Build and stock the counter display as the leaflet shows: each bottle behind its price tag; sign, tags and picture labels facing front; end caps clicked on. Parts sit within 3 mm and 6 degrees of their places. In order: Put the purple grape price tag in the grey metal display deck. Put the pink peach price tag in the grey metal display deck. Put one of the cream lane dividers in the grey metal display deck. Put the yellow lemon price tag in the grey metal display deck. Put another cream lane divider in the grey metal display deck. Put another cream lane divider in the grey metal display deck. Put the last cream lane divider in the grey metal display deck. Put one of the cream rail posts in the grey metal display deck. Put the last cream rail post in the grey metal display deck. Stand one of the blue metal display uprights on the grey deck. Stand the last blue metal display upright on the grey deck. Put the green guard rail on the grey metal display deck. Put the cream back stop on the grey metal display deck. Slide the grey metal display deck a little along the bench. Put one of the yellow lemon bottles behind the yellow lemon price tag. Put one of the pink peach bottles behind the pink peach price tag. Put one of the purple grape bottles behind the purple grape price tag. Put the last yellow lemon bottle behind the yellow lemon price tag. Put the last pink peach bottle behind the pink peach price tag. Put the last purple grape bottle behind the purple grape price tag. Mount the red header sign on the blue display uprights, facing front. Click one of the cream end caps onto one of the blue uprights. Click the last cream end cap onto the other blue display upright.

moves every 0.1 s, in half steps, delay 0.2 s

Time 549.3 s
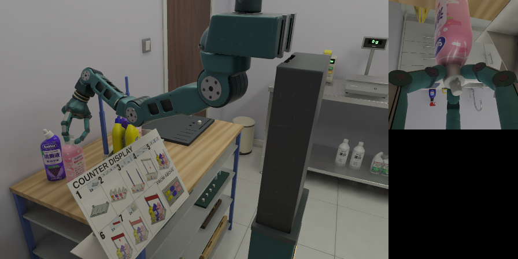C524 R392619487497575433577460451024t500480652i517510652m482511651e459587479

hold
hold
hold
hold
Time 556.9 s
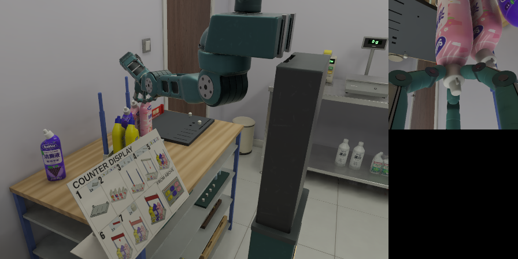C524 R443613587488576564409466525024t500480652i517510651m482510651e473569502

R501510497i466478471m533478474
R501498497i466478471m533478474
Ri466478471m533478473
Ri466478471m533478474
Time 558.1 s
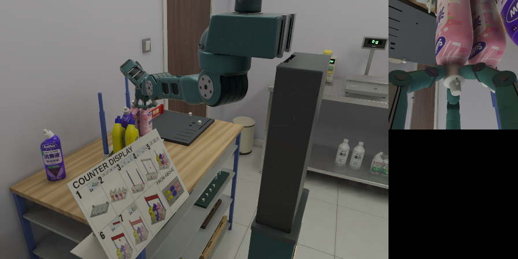C524 R443619587488576564409466524024t500480652i517510651m482510651e473571502

R504496502i466478471m533477474
R503500501i466478471m533477474
Ri466478471m533477474
R501500497t500528484i468479473m532479475
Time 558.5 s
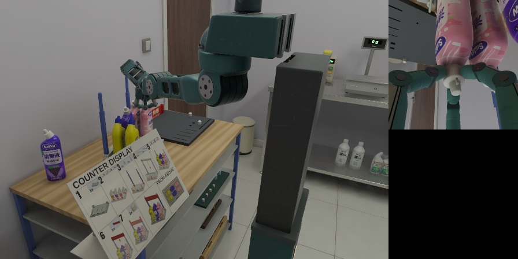C524 R443619588488576564409466524024t500480652i517510651m482510651e473571502

R501500497t500514494i483488490m517488491
Rt500499500i499500500m501500500
Ri501500500m499500500
Rt500499500i501501500m499501500
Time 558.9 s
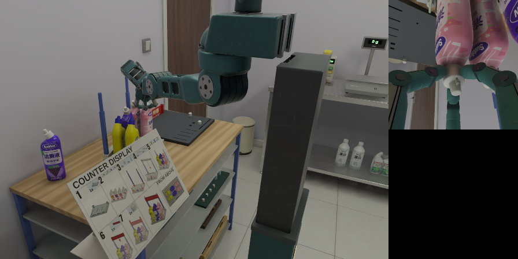C524 R443619588488576564409465524025t500480652i517510652m481511652e473570502

Rt500499499i501501499m499501499
Rt500497499i502501499m498501499
R500502500500502500500t500493500i506503500m494503500
Ri507504501m495503501
R500500500i506504501
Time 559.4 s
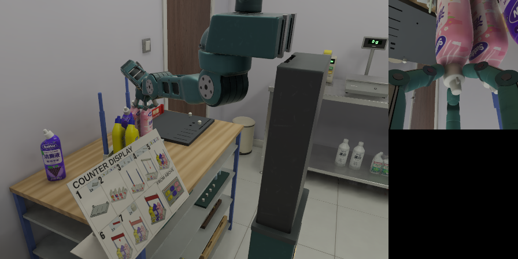C524 R443619588488576564409465524030t500477652i520512652m479512651e473571502

Ri503502500
Ri500500501
Ri499499500
hold
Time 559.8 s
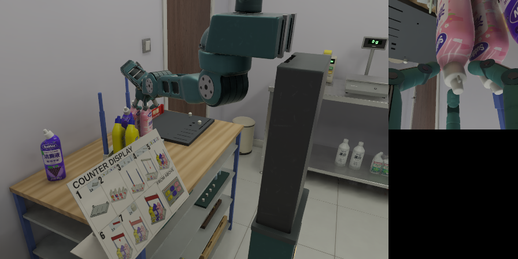C524 R444619588489576564410465525043t500471652i527516652m475515652e473570502

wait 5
R500500500
hold
hold
R500502496502498499500
R498502489t500502500i497499500m502499500
R498504489501498497500t500505500i496497500m504498500
hold
Rt500505500i496497500m504498500
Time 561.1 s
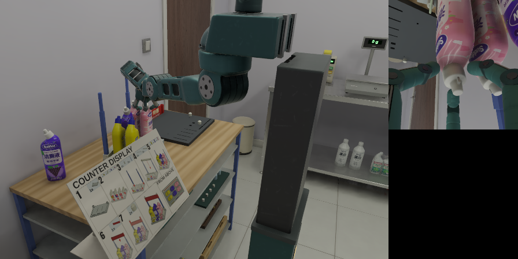C524 R443620587488576564409466524042t500471652i526515653m475515652e473573501

Rt500505500i496497500m504498500
Ri496497500m504498500
Rt500505500i495497500m504498500
Rt500499500i498499500m499500500
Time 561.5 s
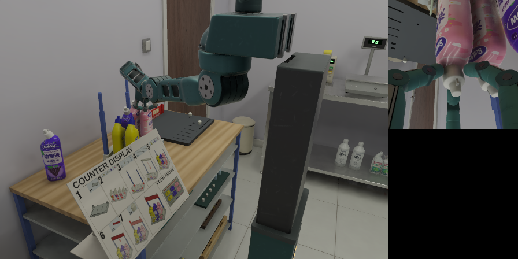C524 R443620587489576564409466524031t500477652i521512653m479512652e473574501

Rt500512495i486492493m515492493
Rt500522488i473484482m528484482
Rt500523488i473484482m528484482
hold
Rt500521489
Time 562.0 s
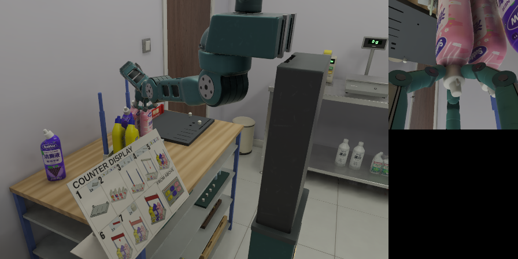C524 R443620587489576564409467524025t500480652i518510652m481511652e473574501

hold
R500498500
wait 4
R500496500
R500494500
R500492500
hold
Rt500524487i471483479m530483479
R499492498t500526485i467481476m533481476
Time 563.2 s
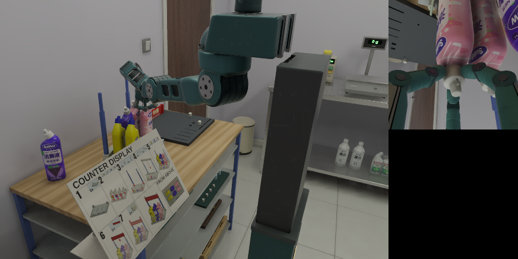C524 R443620587489576564409467524024t500480652i518510652m482511652e473574501

Rt500529482i465480471m535479472
hold
hold
Ri465480472
